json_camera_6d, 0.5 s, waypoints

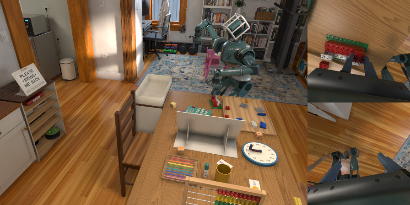R 471 -597 2509, -1 87 49, -34 -47 82, 110. L 550 -75 2069, -1 87 49, 3 -49 87, 30. Base. Camera 1768, 1 -87 -49
{"right": {"position": [0.471, -0.597, 2.509], "rotation": [-0.941, 0.156, -0.302, -0.339, -0.468, 0.816], "gripper": 0.110}, "left": {"position": [0.550, -0.075, 2.069], "rotation": [-0.999, -0.024, 0.024, 0.033, -0.494, 0.869], "gripper": 0.030}, "base": [0.000, 0.000, 0.000]}

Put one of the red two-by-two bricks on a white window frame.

{"right": {"position": [0.471, -0.597, 2.509], "rotation": [-0.941, 0.157, -0.301, -0.339, -0.468, 0.816], "gripper": 0.110}, "left": {"position": [0.550, -0.073, 2.071], "rotation": [-0.999, -0.025, 0.024, 0.033, -0.494, 0.869], "gripper": 0.020}, "base": [0.000, 0.000, 0.000]}
